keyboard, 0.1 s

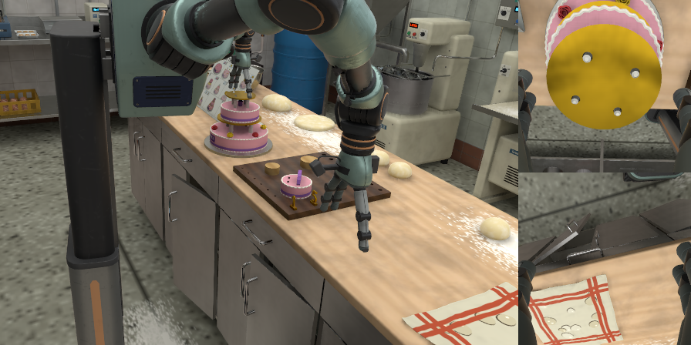R 191 460 806, 0 100 0, -29 0 96, 126, tips 0 -75 146, 12 74 147, -12 74 147. L -41 496 1858, 1 100 1, 46 0 -89, 126, tips 0 75 145, 12 -74 147, -12 -74 147. Base. Camera 727, 2 41 91, 100 -6 0

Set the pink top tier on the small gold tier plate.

L> d8 r5 s3 x7 thumb 0 1 2 index 0 -6 1 middle 0 -6 1
